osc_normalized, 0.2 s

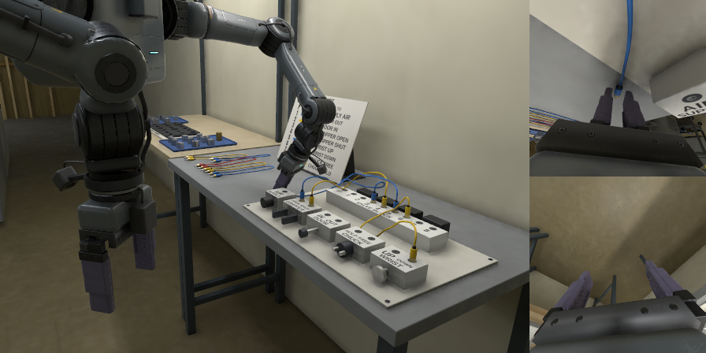R 260 -383 157, 0 0 -100, 0 100 0, 94. L 321 409 31, -43 14 -89, -31 -95 0, 22. Base. Camera 549 -805 456, -21 93 -30, 97 23 1

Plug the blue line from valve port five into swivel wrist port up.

[0.000, 0.000, 0.000, 0.000, 0.000, 0.000, -1.00, -0.003, 0.000, -0.075, -0.003, -0.012, 0.000, 0.54, 0.000, 0.000, 0.000]
